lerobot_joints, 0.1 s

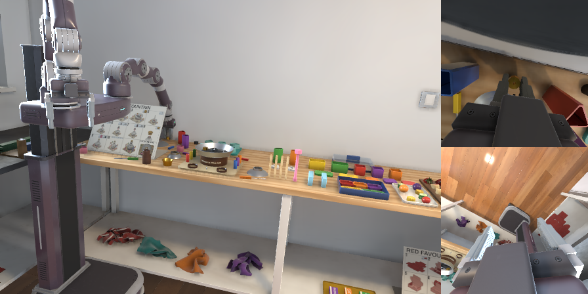R joints 46 3 20 115 0 42 0, 276 -407 1137, 0 0 -100, -71 -70 0, 94. L joints 89 81 11 47 -3 26 6, 68 764 832, -2 25 -97, 100 4 -1, 26. Torso joints 825. Base. Camera 922 -1208 1337, -24 94 -25, 96 26 6
{"right_j1.pos": 45.6, "right_j2.pos": 3.1, "right_j3.pos": 20.1, "right_j4.pos": 115.2, "right_j5.pos": 0.3, "right_j6.pos": 41.8, "right_j7.pos": -0.3, "right_grip.pos": 100, "left_j1.pos": 88.7, "left_j2.pos": 81.1, "left_j3.pos": 11.2, "left_j4.pos": 46.9, "left_j5.pos": -3.1, "left_j6.pos": 26.1, "left_j7.pos": 6.0, "left_grip.pos": 28, "t1.pos": 825.1, "forward.pos": 0.0, "left.pos": 0.0, "turn_left.pos": 0.0}

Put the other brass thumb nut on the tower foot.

{"right_j1.pos": 45.7, "right_j2.pos": 3.2, "right_j3.pos": 20.1, "right_j4.pos": 115.1, "right_j5.pos": 0.3, "right_j6.pos": 41.8, "right_j7.pos": -0.4, "right_grip.pos": 100, "left_j1.pos": 87.9, "left_j2.pos": 71.9, "left_j3.pos": 13.7, "left_j4.pos": 54.1, "left_j5.pos": -3.6, "left_j6.pos": 25.6, "left_j7.pos": 7.3, "left_grip.pos": 21, "t1.pos": 825.2, "forward.pos": 0.0, "left.pos": 0.1, "turn_left.pos": 0.0}
